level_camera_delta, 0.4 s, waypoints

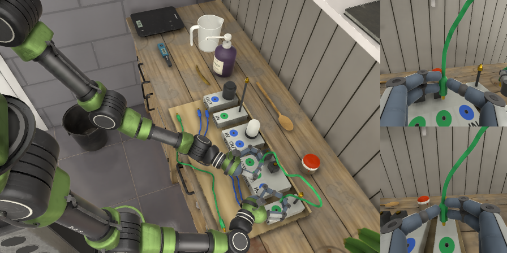R 329 941 387, 93 4 36, 36 -4 -93, 8, tips 0 -14 129, 12 10 131, -12 12 131. L 277 941 526, 99 4 11, 10 8 -99, 8, tips 0 13 129, 12 -12 131, -12 -13 131. Base. Camera 1099, 1 81 58, 100 -2 0

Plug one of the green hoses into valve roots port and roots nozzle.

R500547500500500500492t500505497i500496498m500496498 L500547500500500500492t500494497i500504498m500504498 B500500500
